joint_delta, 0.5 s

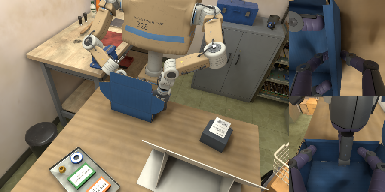R joints 49 11 -79 77 -34 1 131, 349 115 70, 0 85 -53, 100 0 0, 84, tips 0 -50 146, 0 50 146. L joints 81 21 -110 94 -58 -7 71, 362 133 31, 0 -17 -99, 0 99 -17, 14, tips 0 14 145, 0 -17 146. Torso joints 653. Base. Camera 1158 335 887, -69 -24 -68, -36 93 4

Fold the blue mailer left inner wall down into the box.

R510515513538481485522499i500499500 L498500499499502500498486t500497499i500505499
